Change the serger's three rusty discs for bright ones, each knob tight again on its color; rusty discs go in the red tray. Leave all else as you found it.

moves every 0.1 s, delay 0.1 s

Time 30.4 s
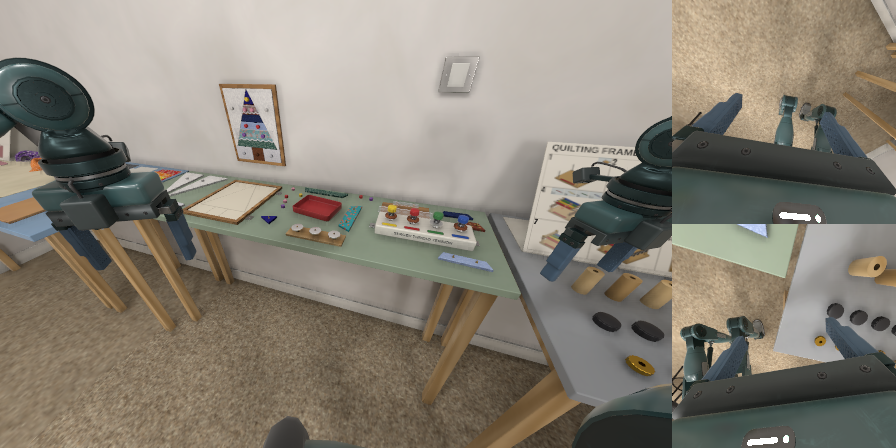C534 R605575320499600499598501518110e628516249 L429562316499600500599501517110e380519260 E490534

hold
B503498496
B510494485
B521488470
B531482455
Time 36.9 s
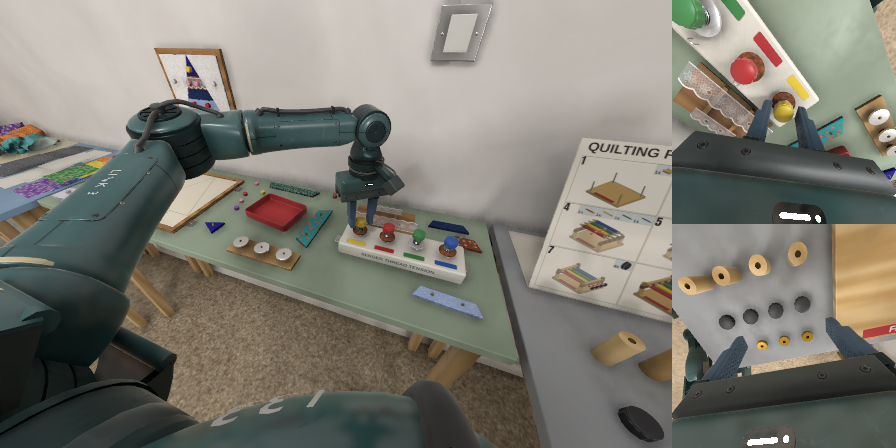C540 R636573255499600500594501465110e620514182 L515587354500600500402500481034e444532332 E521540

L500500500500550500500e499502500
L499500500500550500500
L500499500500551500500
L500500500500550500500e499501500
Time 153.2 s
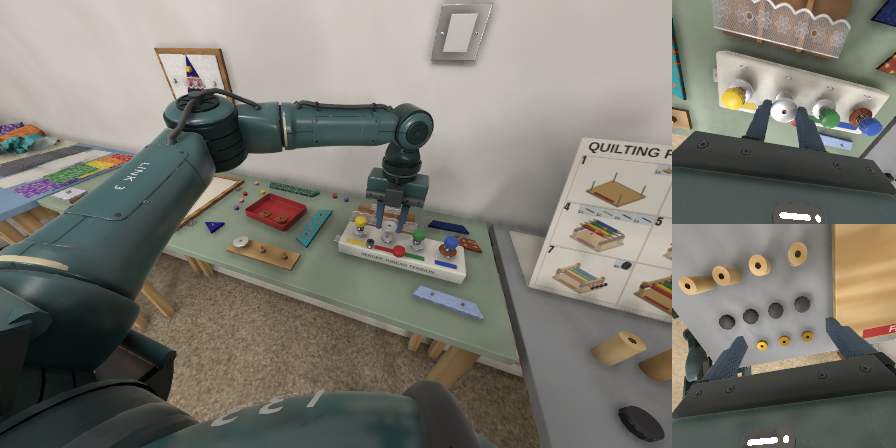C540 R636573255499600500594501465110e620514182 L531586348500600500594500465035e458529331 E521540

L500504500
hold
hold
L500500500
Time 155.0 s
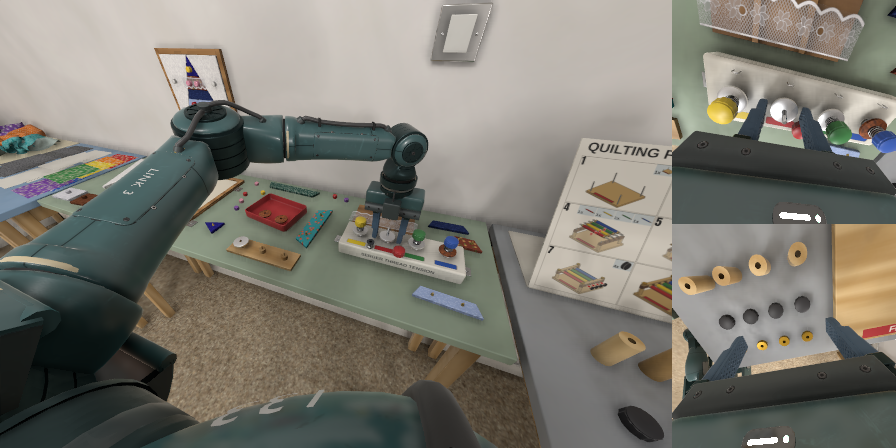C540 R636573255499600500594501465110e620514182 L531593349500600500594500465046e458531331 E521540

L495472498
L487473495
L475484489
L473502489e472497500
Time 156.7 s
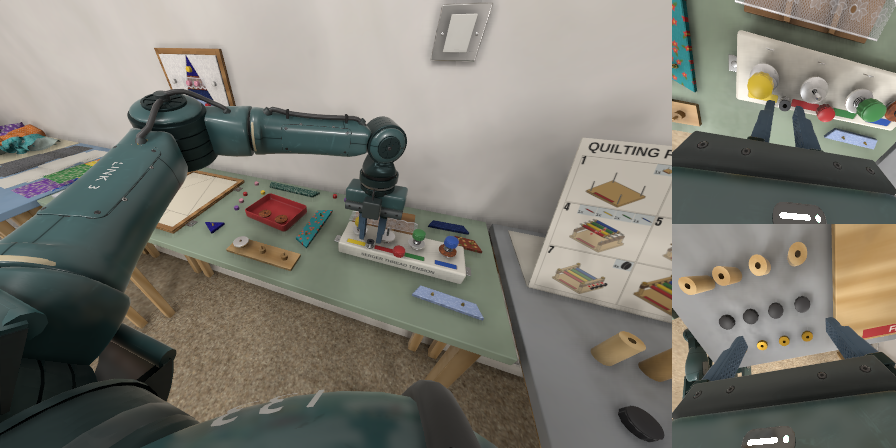C540 R636573255499600500594501465110e620514182 L521590344500600500594500465027e447529331 E521540

L500512500
L500509500
L500505500
L500502500
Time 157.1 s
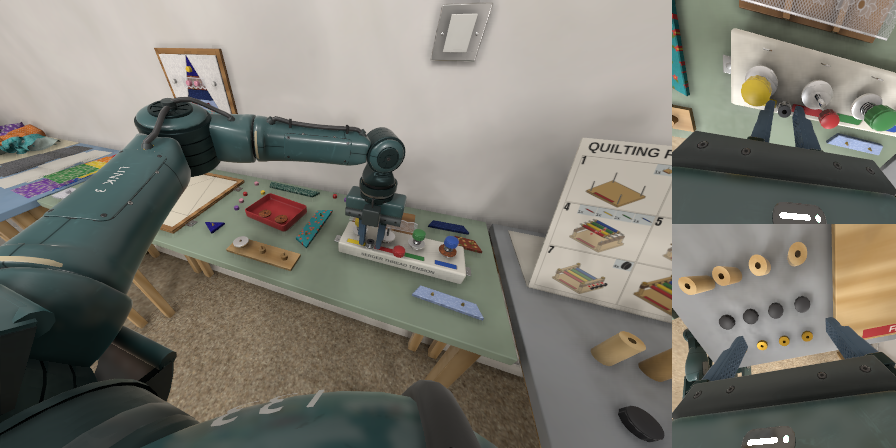C540 R636573255499600500594501465110e620514182 L521594344500600500594501465027e447531332 E521540

hold
L500500500500500500482
hold
hold
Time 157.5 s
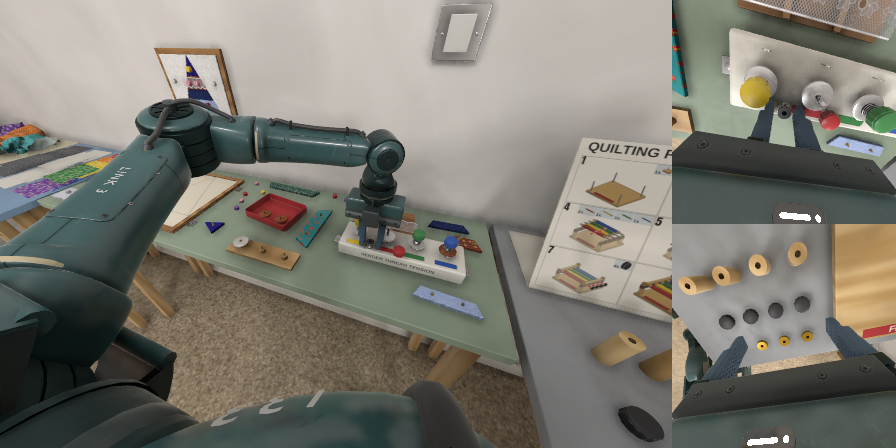C540 R636573255499600500594501465110e620514182 L521594344500600500594500465024e447531332 E521540

hold
hold
hold
L500498500
L500494500
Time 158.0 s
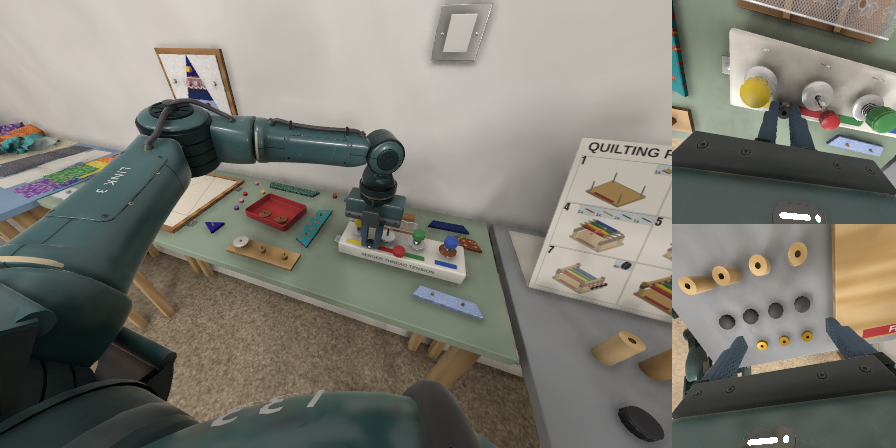C540 R636573255499600500594501465110e620514182 L521594344500600500594500465017e447531332 E521540

L500489500
L500485500
L503481502
L507479503
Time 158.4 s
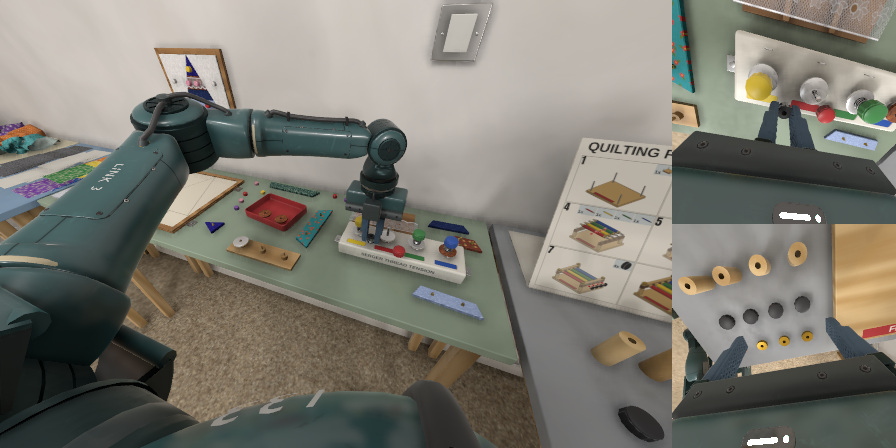C540 R636573255499600500594501465110e620514182 L521589344500600500594500465017e447529331 E521540

L515481506
L521486509
L521493509
L516498507
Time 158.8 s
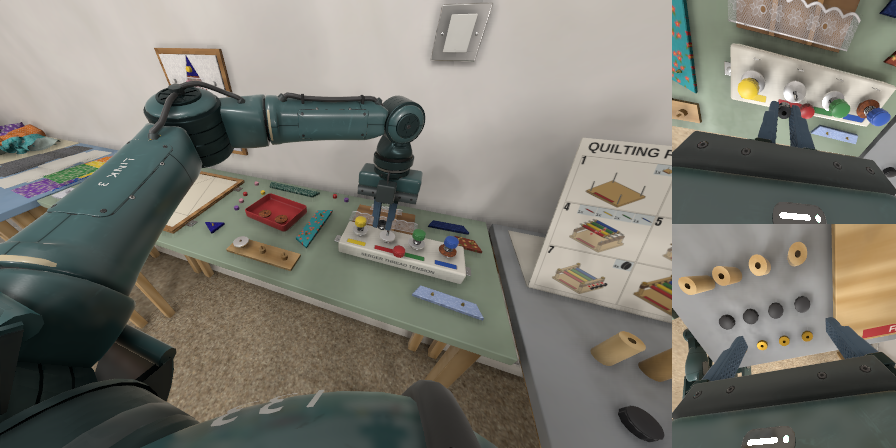C540 R636573255499600500594501465110e620514182 L528582347500600500594500465017e453527331 E521540

L509502504
L503504501
hold
hold
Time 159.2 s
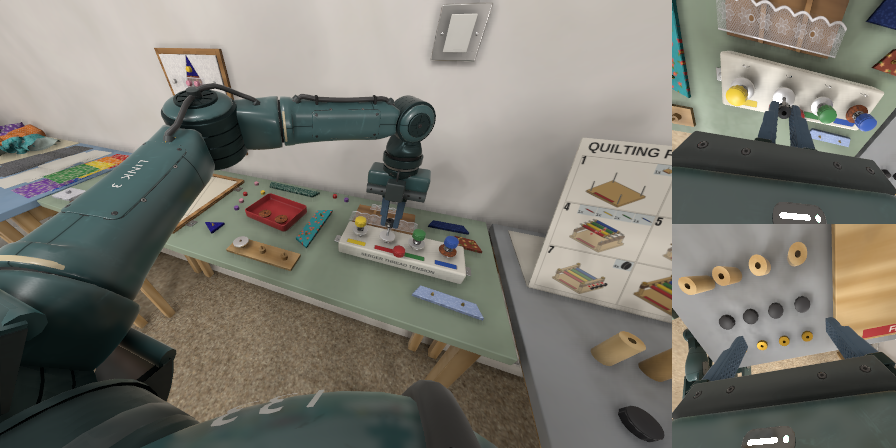C540 R636573255499600500594501465110e620514182 L531583348500600500594500465017e458527331 E521540

L500501500
hold
hold
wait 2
L500502500
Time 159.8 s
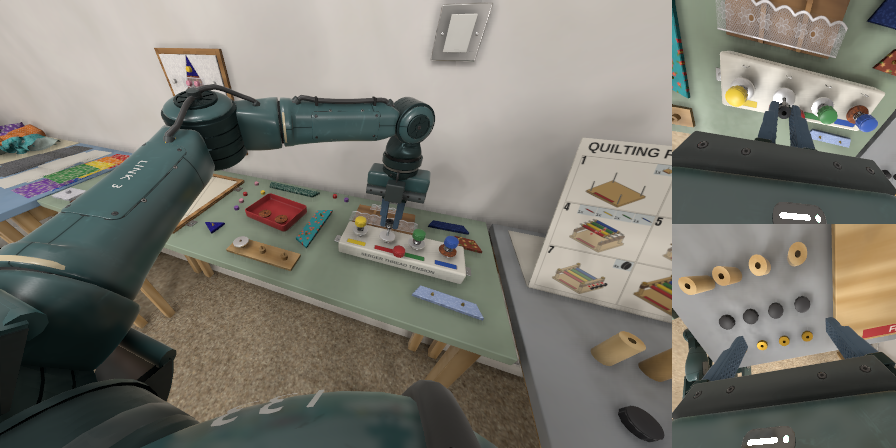C540 R636573255499600500594501465110e620514182 L531583349500600500594500465017e458527331 E521540

L500503500
L500505500
L500505500e501499500
L500505500
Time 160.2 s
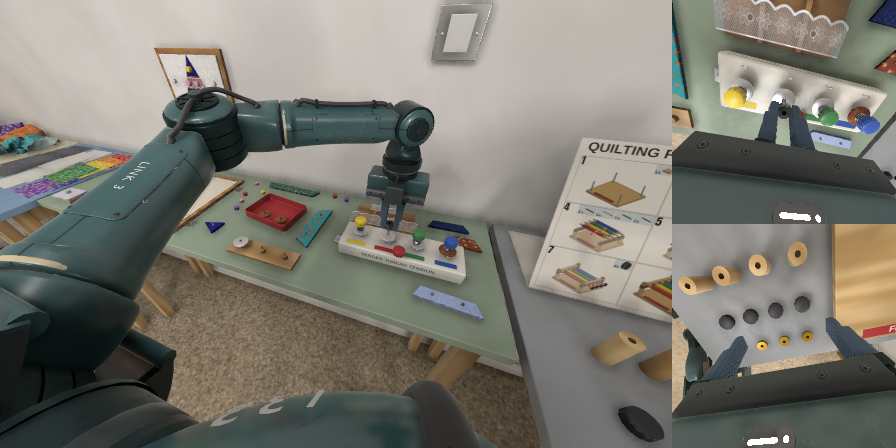C540 R636573255499600500594501465110e620514182 L531585349500600500594500465017e458528331 E521540

L500503500
hold
hold
hold
L500504500
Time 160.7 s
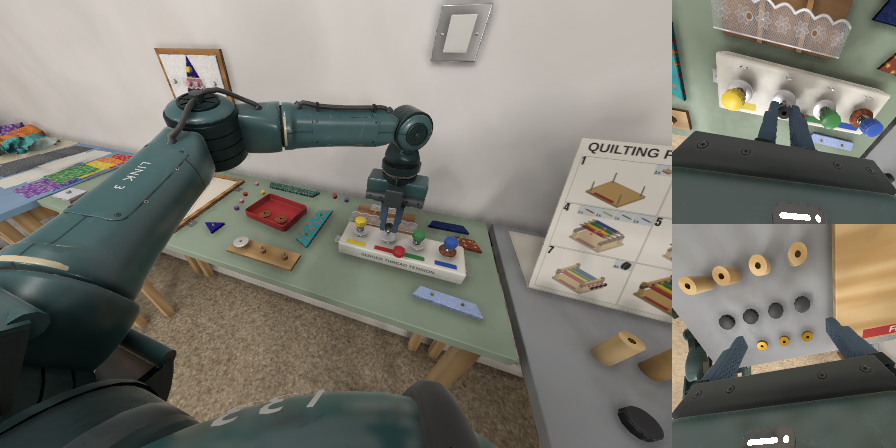C540 R636573255499600500594501465110e620514182 L531586349500600500594500465017e458528331 E521540

L500509500
L500510500
L500508500500500500511
L500505500
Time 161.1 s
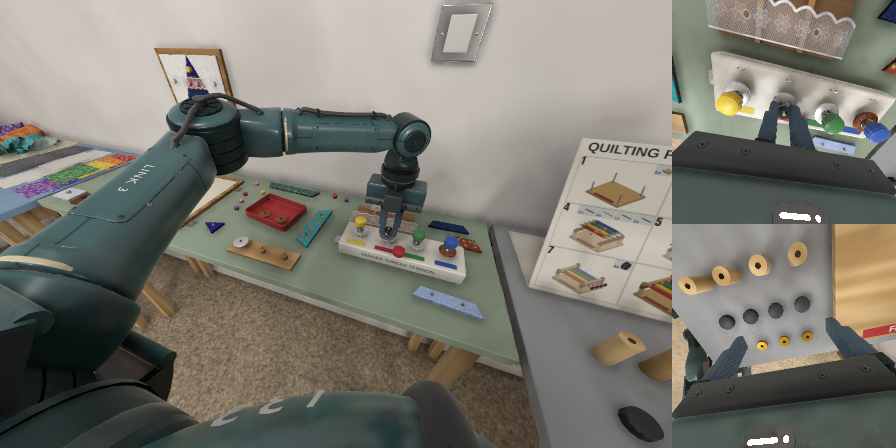C540 R636573255499600500594501465110e620514182 L531589349500600500594500465017e458530331 E521540

hold
hold
hold
L500497500
L500494500
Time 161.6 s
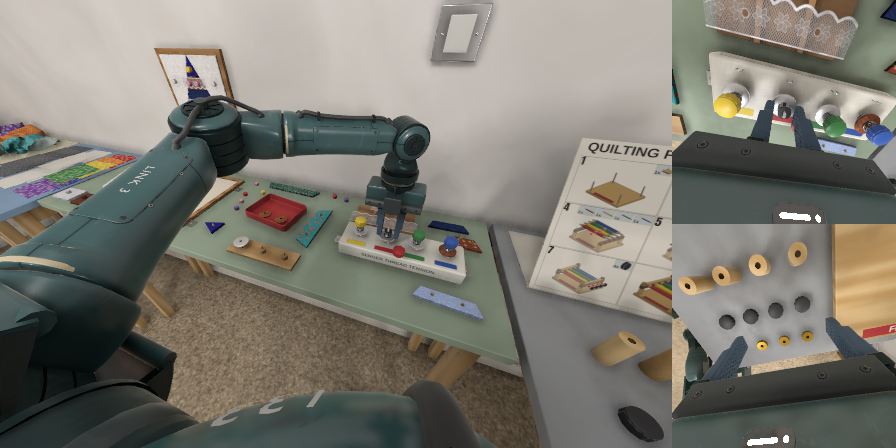C540 R636573255499600500594501465110e620514182 L531590349500600500594500465028e458530331 E521540

L500490500
L500488499500500500507
L502485495
L505486490
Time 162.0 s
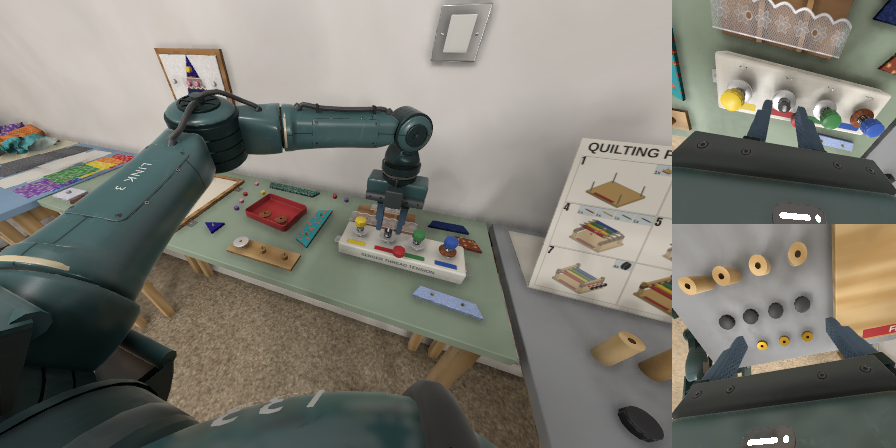C540 R636573255499600500594501465110e620514182 L531586348500600500594500465035e458529331 E521540

L509495482
L511506478
L510513481e508501499
L506514488
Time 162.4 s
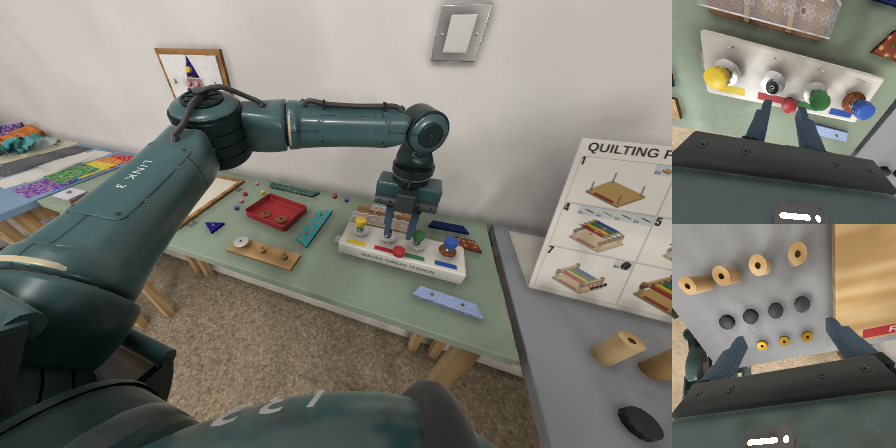C540 R636573255499600500594501465110e620514182 L535585341500600501594501465035e460527330 E521540

L503511494
L501507498
L500504500
L500502500
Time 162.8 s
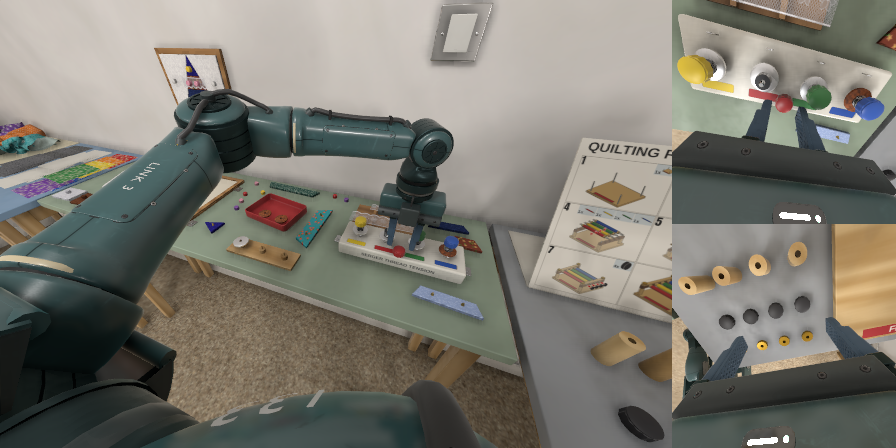C540 R636573255499600500594501465110e620514182 L536589338500600501594501465035e462528330 E521540

L500501500
hold
hold
L500503499
L499506499
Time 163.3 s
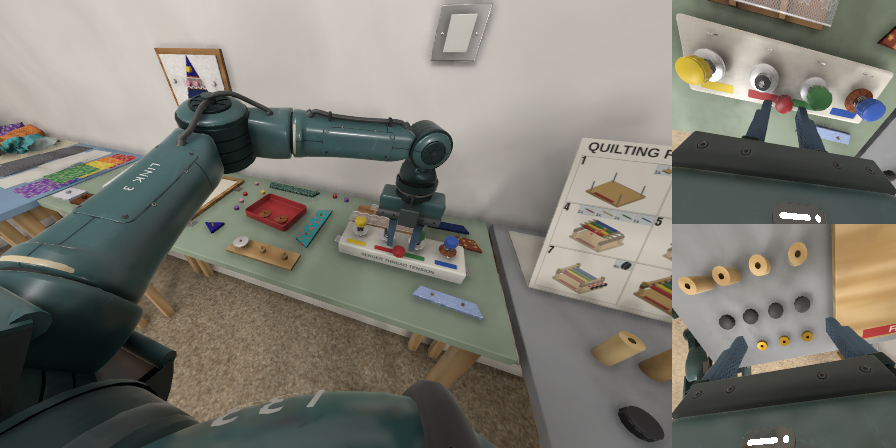C540 R636573255499600500594501465110e620514182 L536589338500600500594500465035e461529330 E521540

L499510499
L500513500
L500511500
L500506500
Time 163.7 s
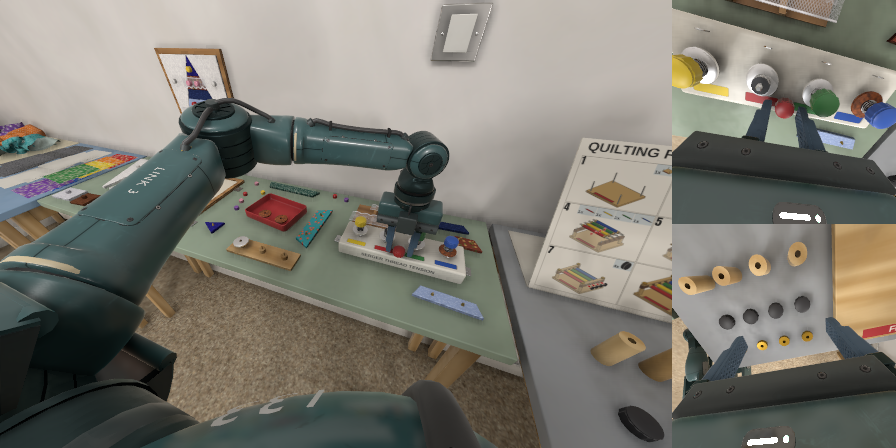C540 R636573255499600500594501465110e620514182 L536594338500600500594501465035e461531331 E521540

hold
hold
L500500500500500500481
hold
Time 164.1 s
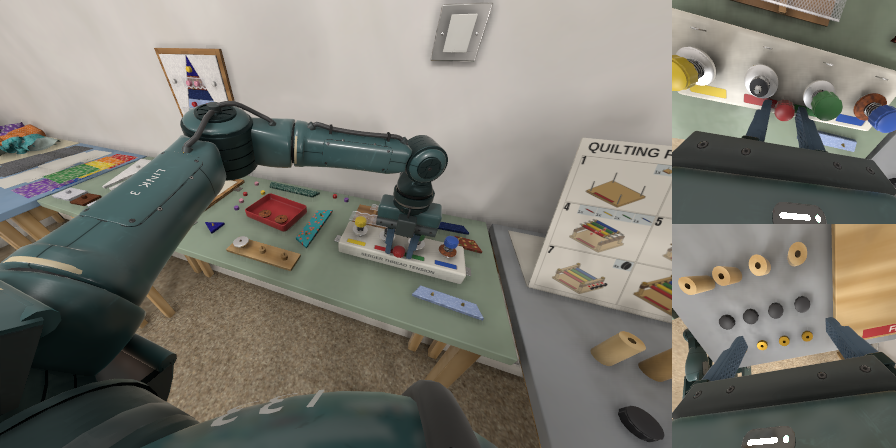C540 R636573255499600500594501465110e620514182 L536595338500600500594500465034e461531331 E521540

hold
hold
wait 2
L500497500500492500500
L500493500500484500500
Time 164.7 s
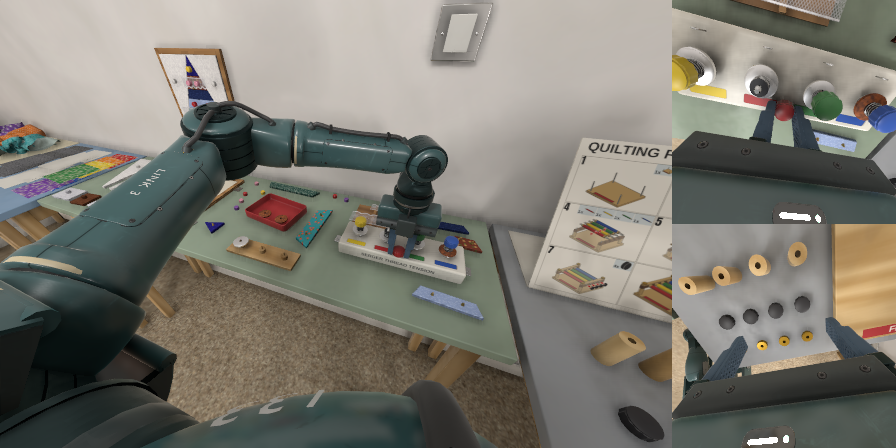C540 R636573255499600500594501465110e620514182 L536595338500600501594500465024e461531331 E521540

L500489500500480500500
L500485501500480500500e500489498
L499481504500480500500e499486497
L497480507500481500500
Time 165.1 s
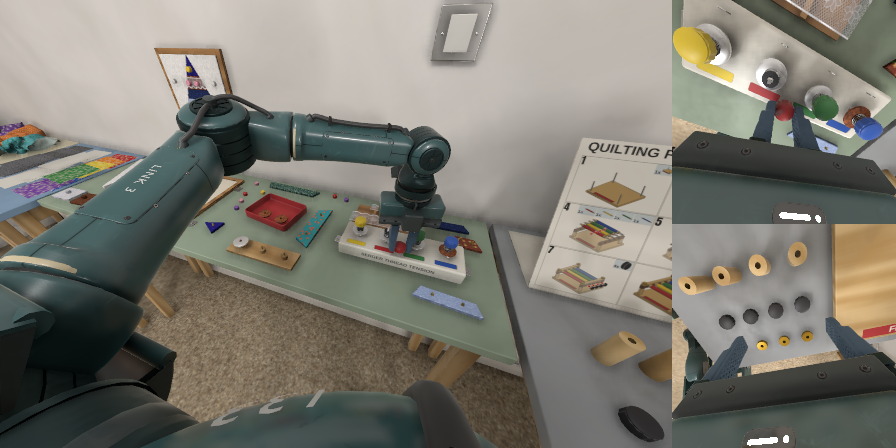C540 R636573255499600500594501465110e620514182 L536591338500600501600500491024e461529330 E521540

L493483515500481500500
L490486521500480500500
L490493521500480500500
L492498516500480500500
